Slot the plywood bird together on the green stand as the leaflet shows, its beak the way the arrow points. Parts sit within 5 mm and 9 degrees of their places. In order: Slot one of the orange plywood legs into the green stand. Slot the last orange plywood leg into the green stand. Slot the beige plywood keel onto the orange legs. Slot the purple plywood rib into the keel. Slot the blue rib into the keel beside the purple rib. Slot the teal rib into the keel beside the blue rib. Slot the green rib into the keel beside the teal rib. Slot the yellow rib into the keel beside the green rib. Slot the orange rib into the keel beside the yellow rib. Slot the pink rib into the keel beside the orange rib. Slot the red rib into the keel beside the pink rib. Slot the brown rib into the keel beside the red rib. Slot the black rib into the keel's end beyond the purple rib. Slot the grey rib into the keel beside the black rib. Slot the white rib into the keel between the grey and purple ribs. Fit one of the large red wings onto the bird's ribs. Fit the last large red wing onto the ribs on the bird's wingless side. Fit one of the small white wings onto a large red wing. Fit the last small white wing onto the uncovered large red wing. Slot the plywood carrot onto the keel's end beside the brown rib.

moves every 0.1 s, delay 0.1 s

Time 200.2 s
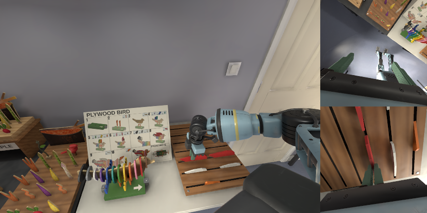C532 R540644354501600500516499401005e603561320 L399537252500600500588500548110e387493176 E472532

R500499500
R500494500
R500488500
R500484500
R500481500
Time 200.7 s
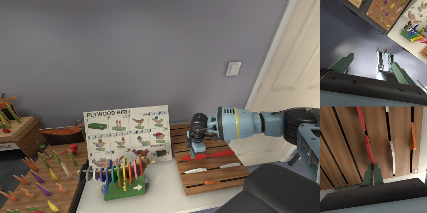C532 R540641354500600500516500401005e603561320 L399537252500600500588500548110e387493176 E472532

R499472499
R497462497
R492454494
R487450491
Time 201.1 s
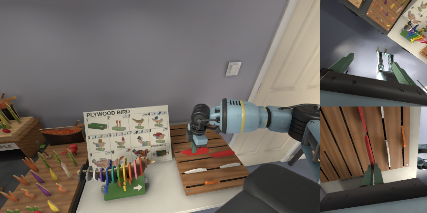C532 R539627353500600500515500401005e605557319 L399537252500600500588500548110e387493176 E472532

R481451486e494484505
R475455482e488484509
R469460479
R464466476
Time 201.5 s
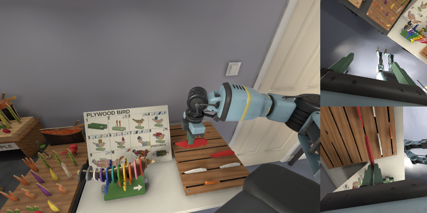C532 R530606346500600500515500401005e603551321 L399537252500600500588501548110e387493176 E472532

R460471476
R456477476
R453482477500500501500e460489516
R451487478e455489515
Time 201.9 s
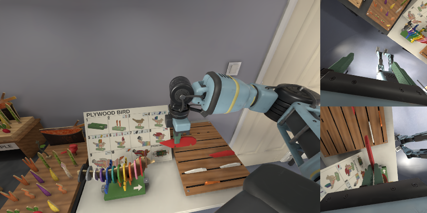C532 R512594336501600500516500401005e590547328 L399537252500600500588501548110e387493176 E472532

R449491479
R448495479
R448495481
R448499482
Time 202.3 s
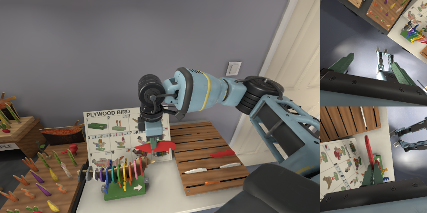C532 R490591327500600500516500401005e569543333 L399536252500600500588501548110e388493176 E472532

R448502482
R448504482e447497495
R448509482
R451514483
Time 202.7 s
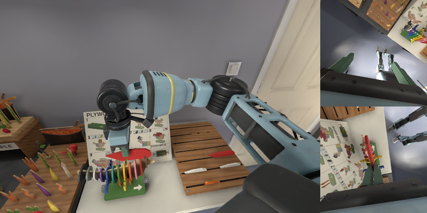C532 R467592319500600500516500401005e545542333 L399537252500600500588501548110e387493176 E472532

R459524486
R469529490
R482529494
R492526497
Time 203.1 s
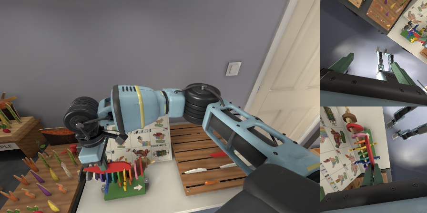C532 R451602313500600500516500401005e527546329 L399537252500600500588501548110e388493176 E472532

R497520499
R499514500
R500509500
R501506500
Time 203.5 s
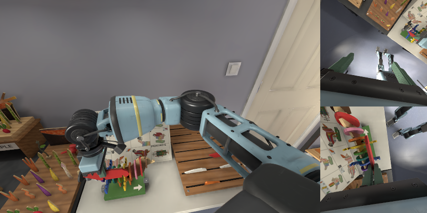C532 R449610313500600500516500401005e524551328 L399537252500600500588500548110e387493176 E472532

hold
R500501501
hold
hold
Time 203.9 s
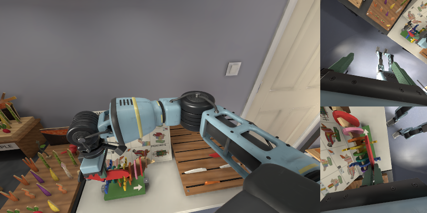C532 R449611313500600500516500401005e524552328 L399537252500600500588500548110e387493176 E472532

hold
R500505499
R500511499
R499513499499500500500
R499512499
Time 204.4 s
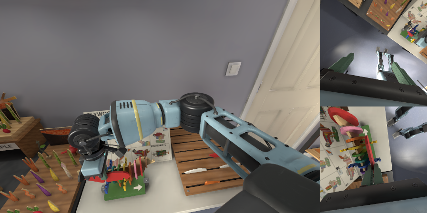C532 R449614313500600500516500401005e524553328 L399537252500600500588500548110e387493176 E472532

R500511500
R500510500
R500509500
R500509500
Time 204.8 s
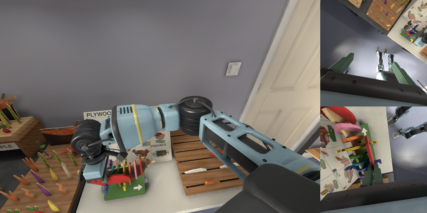C532 R449619313500600499516499401005e524556328 L399537252500600500588500548110e387493176 E472532

R500507500
R500505500
R500503500
R500502500
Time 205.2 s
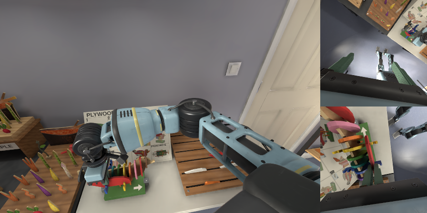C532 R449622313500600499516499401005e524558327 L399537252500600500588500548110e387493176 E472532

hold
hold
hold
R500500500500500500510
R500500500500500500505
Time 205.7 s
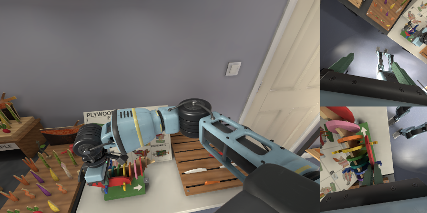C532 R449622313500600499516499401005e524558327 L399537252500600500588500548110e387493176 E472532

hold
hold
R500495500
R500485500
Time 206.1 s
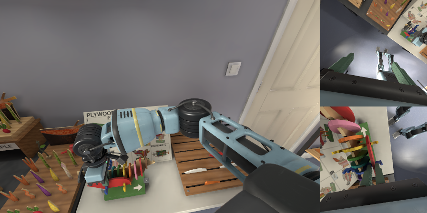C532 R449622312500600499516499401010e524558327 L399537252500600500588500548110e387493176 E472532

R500477500
R501473500
R505468502
R512459505
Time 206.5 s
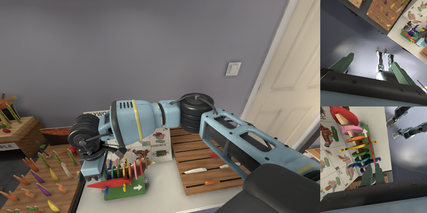C532 R449612313500600499516499401010e524554328 L399537252500600500588500548110e387493176 E472532

R525460509
R538470513
R547484517e547489512
R551496519
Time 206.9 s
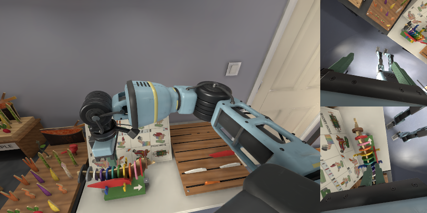C532 R462597317499600499516499401010e535546332 L399537252500600500588500548110e387493176 E472532

R552506519500500499518
R551511519
R551513519
R551513519
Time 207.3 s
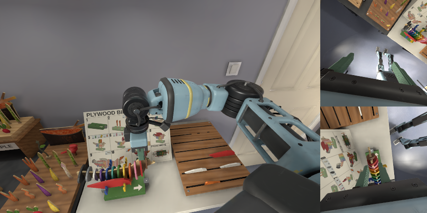C532 R484599325500600499516499401028e558546335 L399536252500600500588500548110e387493176 E472532

R551513519
R551513518e551504488
R551514518e549503485
R551513519e547504482
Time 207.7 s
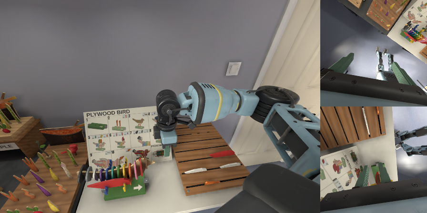C532 R507605333500600499516499401028e581549331 L399537252500600500588500548110e387493176 E472532

R551513518e545505479
R551512519e542503477
R552514519
R551514518
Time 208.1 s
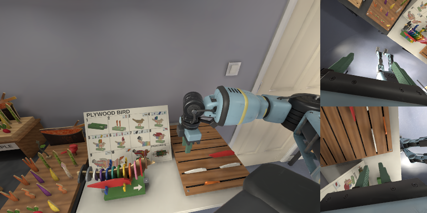C532 R529611342500600499516499401028e601551323 L399537252500600500588500548110e387493176 E472532

R551513518
R551513519
R551513519
R550514518
